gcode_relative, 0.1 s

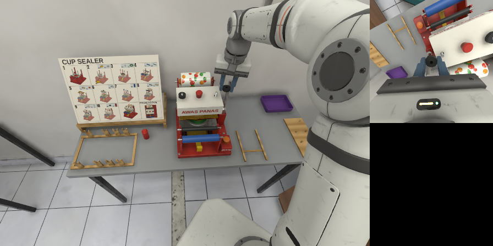R 470 356 301, 1 1 -100, -40 92 0, 28. Base. Head 36 53. Camera -17 193 736, 48 35 -80, 59 -81 0

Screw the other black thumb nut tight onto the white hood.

G91 G1 X-3.3 Y8.2 Z-2.5 A-0.1 B0.0 C2.0 S17.8
